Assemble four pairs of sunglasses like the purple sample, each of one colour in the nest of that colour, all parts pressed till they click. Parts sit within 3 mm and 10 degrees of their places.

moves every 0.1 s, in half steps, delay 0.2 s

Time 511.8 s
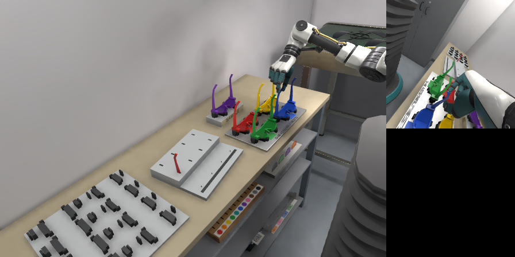C534 R584636507486597481431477432014t515526624i515567625m506543574r490540566l478539560e657603476

R529500478513500489500
R531502486511500490500
R526504499
R515512502
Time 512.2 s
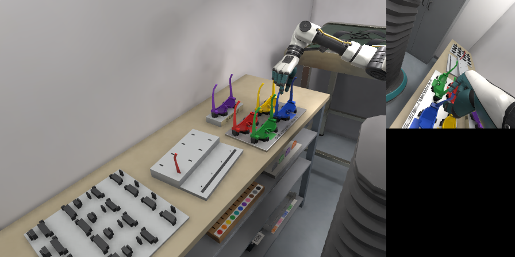C534 R588636505491599487430484431014t515526624i515567625m506543574r490540566l478539560e662603476

R505516499
R499516497
R499516497
R501522498501500498500
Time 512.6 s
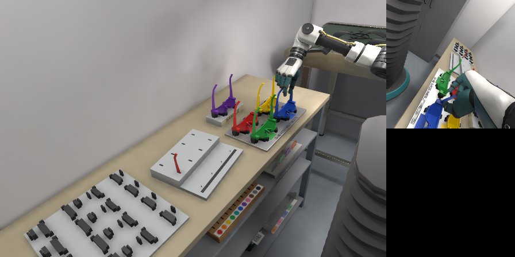C534 R591639506492599487429485431014t515526624i515567625m506543574r490540566l478539560e666602475

R503528499
R502526501m499501504
Rm499501504
Rm499501505
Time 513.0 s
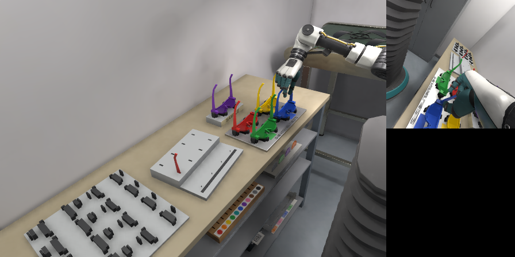C534 R591640506490599488430485430014t515526624i515567625m507543571r490540566l478539560e665603475

Rm500500506
R499526497
Rm500500507
R499524497m500501506
R499510497m500501507
R498490496m500501507
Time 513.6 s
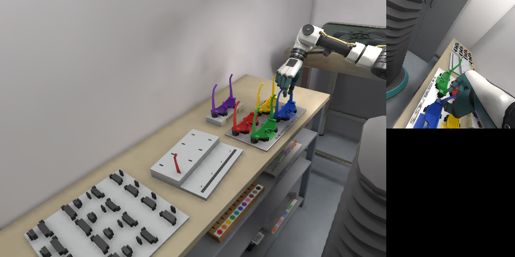C534 R591640506489599488430484430014t515526624i515567625m506543571r490540566l478539560e665603475

R496468495m500500506
R494448494
R493444489m500500499
R486454485504500498500m500499498
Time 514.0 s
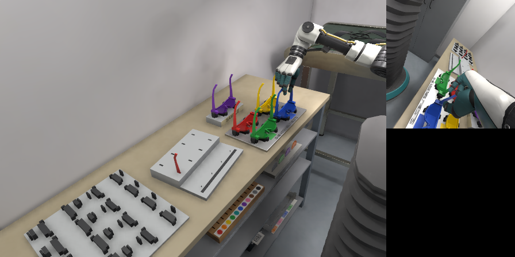C534 R591636506492599488430485431014t515526624i515567625m506544579r490540566l478539560e666601476

R463466485510508492500
R439474489515520486500m500499498
R435482496518530481500m500500498
R449488504518534481500
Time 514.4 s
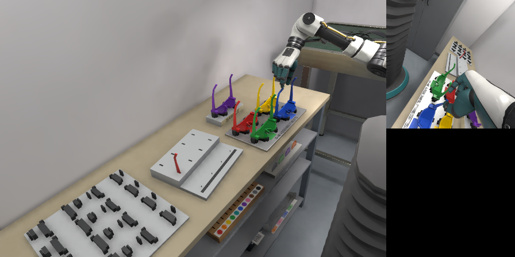C534 R585627504496600493426492433014t515526624i515567625m506543577r490540566l478539560e663600477

R472494504514524488500m500500498
hold
Rm500500499
hold
